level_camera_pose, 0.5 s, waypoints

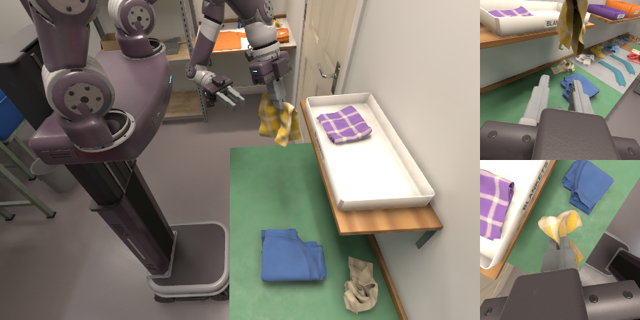R 77 420 588, 25 93 -28, -75 0 -66, 3. L -47 521 744, 67 18 -72, -73 1 -68, 30. Base. Camera 1653, -5 73 68, 100 7 0
R519605397525593472425500434003 L488630436567518428427501432030 B500500500

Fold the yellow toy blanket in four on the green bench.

R519605398525593472425500434002 L488630437567517428427501432030 B500501500
